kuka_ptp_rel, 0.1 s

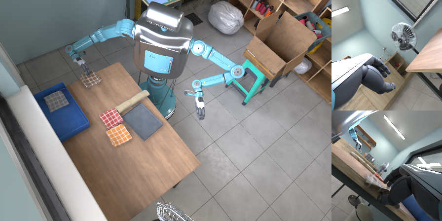R joints 162 136 -147 53 -42 99 63, 260 -503 16, 49 56 -67, 44 50 74, 38, tips 15 20 125, 21 73 125, 4 73 125. L joints 46 80 -88 139 -35 -88 114, 426 379 114, 59 26 -77, -70 -31 -64, 28, tips 15 -25 125, 21 -68 125, 4 -68 125. Torso joints 257. Base. Camera 1244 135 1505, -50 0 -87, -23 97 13

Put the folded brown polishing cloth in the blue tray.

R: GRIP(36.5)
R: SET_thumb({thumb_x -0.1, thumb_y 2.7, thumb_z 0.0})
R: SET_index({index_x 0.0, index_y -1.0, index_z 0.0})
R: SET_middle({middle_x 0.0, middle_y -1.5, middle_z 0.0})
L: GRIP(28.2)
